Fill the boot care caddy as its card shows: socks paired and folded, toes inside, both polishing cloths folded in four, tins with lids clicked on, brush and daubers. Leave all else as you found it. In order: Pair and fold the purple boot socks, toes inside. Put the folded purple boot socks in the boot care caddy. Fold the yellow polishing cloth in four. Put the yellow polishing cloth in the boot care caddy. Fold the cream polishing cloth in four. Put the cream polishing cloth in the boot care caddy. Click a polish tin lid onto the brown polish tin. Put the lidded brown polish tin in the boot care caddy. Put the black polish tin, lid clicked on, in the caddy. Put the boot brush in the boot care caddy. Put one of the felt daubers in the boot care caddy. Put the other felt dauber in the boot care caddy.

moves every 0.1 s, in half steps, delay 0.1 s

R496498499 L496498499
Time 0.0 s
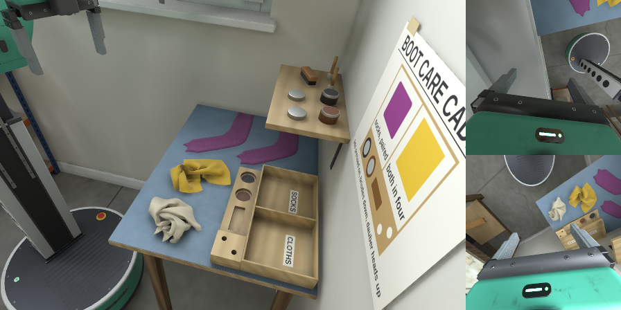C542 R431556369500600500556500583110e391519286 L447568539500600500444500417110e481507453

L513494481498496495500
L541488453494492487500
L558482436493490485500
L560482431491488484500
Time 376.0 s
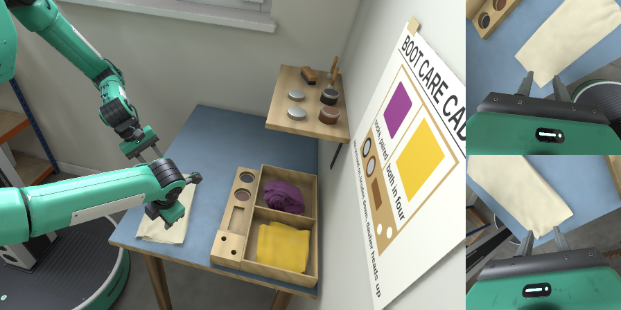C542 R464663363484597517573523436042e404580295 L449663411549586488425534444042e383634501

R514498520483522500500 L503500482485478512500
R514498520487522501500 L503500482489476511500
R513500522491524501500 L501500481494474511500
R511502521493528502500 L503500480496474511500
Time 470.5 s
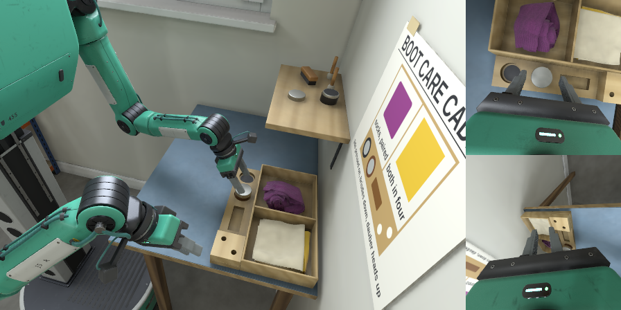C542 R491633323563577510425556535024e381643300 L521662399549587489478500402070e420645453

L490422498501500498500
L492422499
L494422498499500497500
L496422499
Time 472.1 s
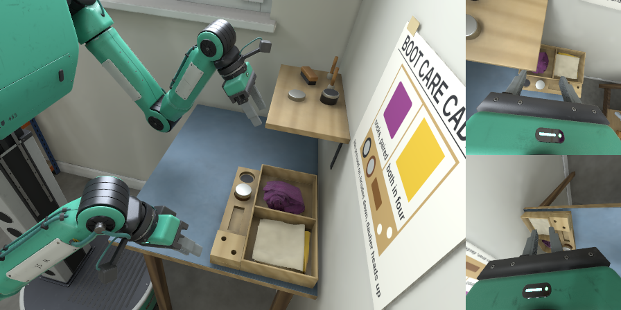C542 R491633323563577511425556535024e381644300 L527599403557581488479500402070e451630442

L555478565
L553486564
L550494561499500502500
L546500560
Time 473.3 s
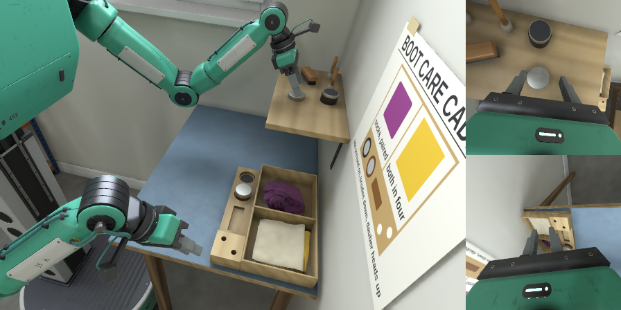C542 R491633323563577510425556535024e381644300 L559600442550586489478500402070e466617462

hold
L497500501500498500500
hold
hold
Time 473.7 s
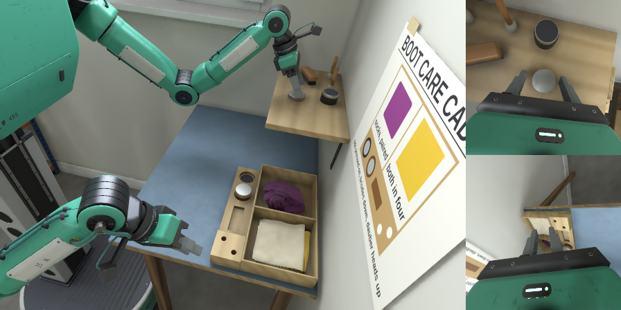C542 R491633323563577510425556535024e381644300 L560602444549587489478500402070e466617463

hold
L498498499
L498500499
L496504499
L496506499
L496508499
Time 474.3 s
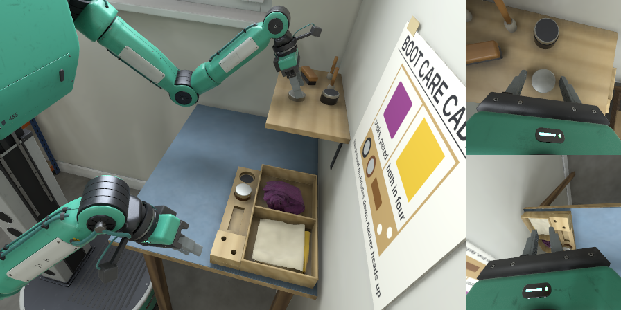C542 R491633323563577510425556535024e381644300 L560603444549587489479500402070e466617463

L496508499
L496508499
L496508500
L496506500
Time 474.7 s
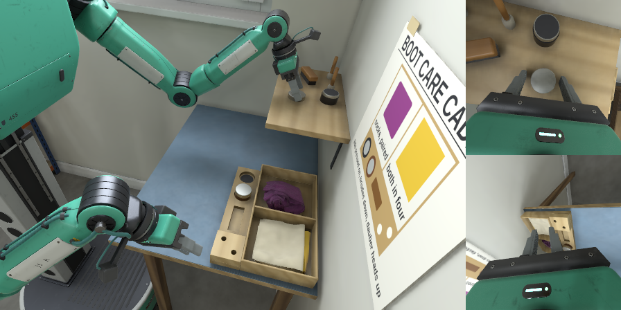C542 R491633323563577510425556535024e381644300 L560605444549587489479500402070e465618463

L496504499
hold
L498498499
hold
hold
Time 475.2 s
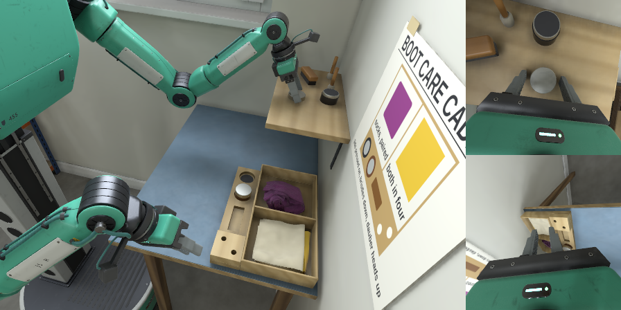C542 R491633323563577510425556535024e381644300 L560606444549587489479500402070e464619463

L497498501500500500460
L497498501500500500460
L498498499500500500460
L498498499500500500490
L496496499500500500490
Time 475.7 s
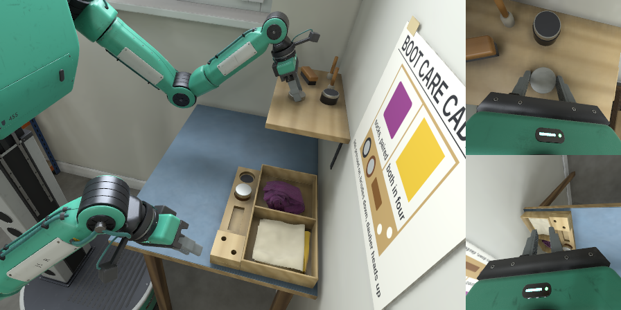C542 R491633323563577510425556535024e381644300 L560606444549587489479500402054e464619463

L496496500500500500490
hold
hold
L498498499
hold
L498498499
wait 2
L498486499
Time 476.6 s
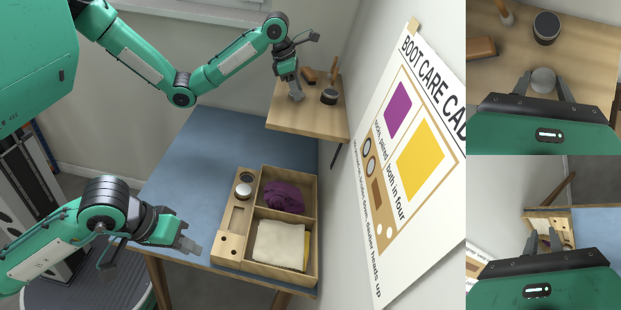C542 R491633323563577510425556535024e381644300 L560606444549587489479500402054e464619463

L500472500
L509462499
L518460498
L529466496
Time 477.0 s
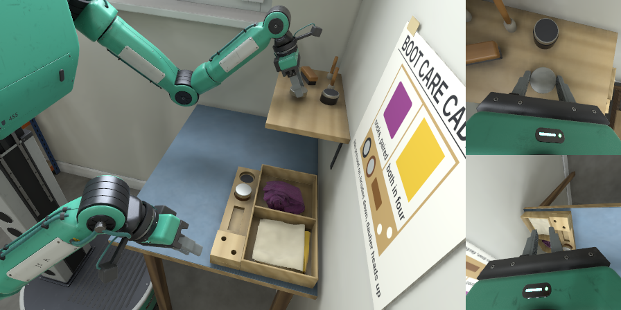C542 R491633323563577510425556535024e381644300 L560602444549587489479500402054e467616463

L538474495
L543482495
L544488495
L544492495
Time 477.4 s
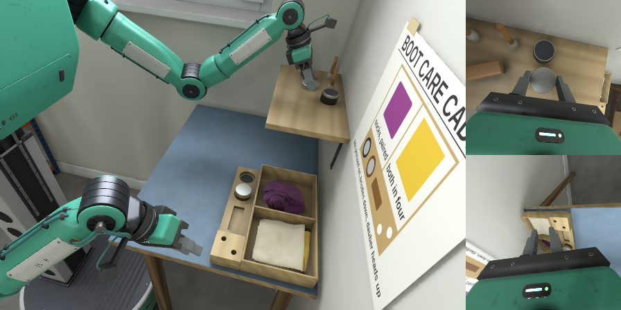C542 R491633323563577510425556535024e381644300 L569596443548587489479500402054e473608461

L544494495
L543498495
L541502494
L532504495
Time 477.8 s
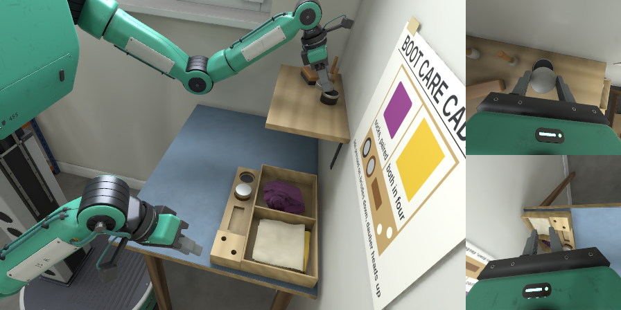C542 R491633323563577510425556535024e381644300 L580595442548587489479500402054e478601459

L518504496
L508502496
hold
hold
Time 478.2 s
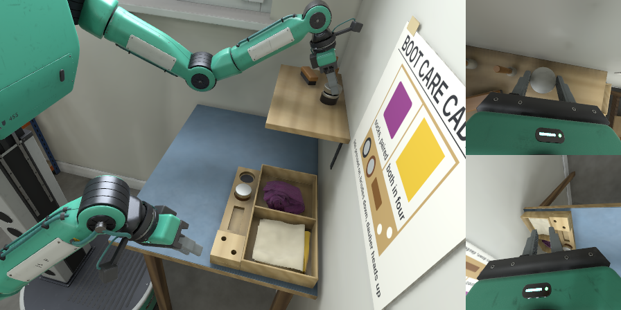C542 R491633323563577510425556535024e381644300 L585596441548587490479500402054e480598458

hold
hold
L497502501
L496506500
L496506500
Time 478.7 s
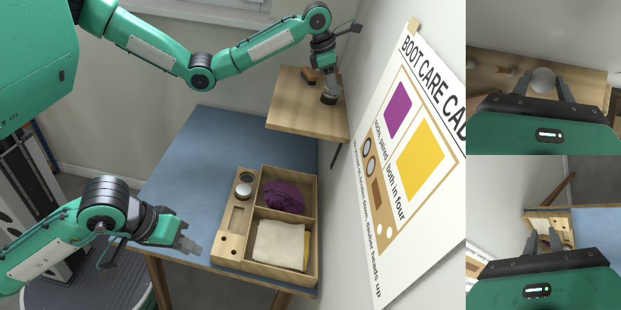C542 R491633323563577510425556535024e381644300 L585597441548587490479500402054e480598458

L498504499
L498502499
L498504499
L497504501
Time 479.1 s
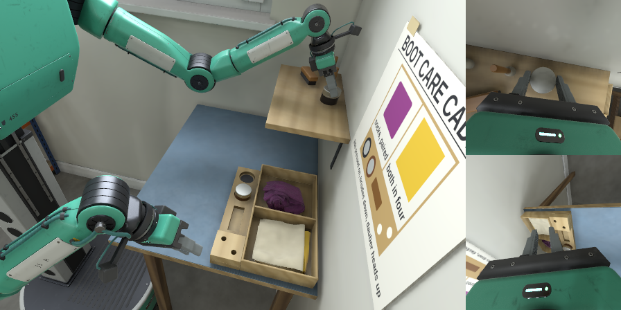C542 R491633323563577510425556535024e381644300 L585599441549587489479500402054e480599458

L496504500
L496504499
L496504499
hold
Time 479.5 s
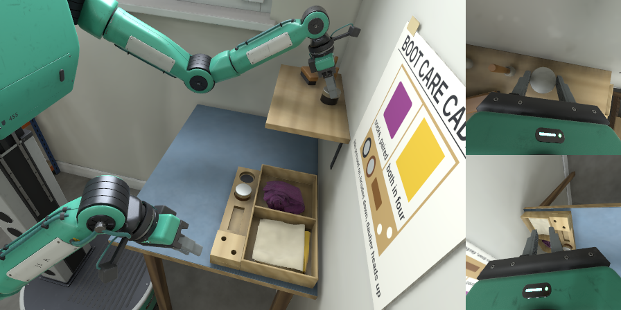C542 R491633323563577510425556535024e381644300 L585599441549587490479500402054e479600458

hold
L498508499
L498512499
L498518499
L497520501
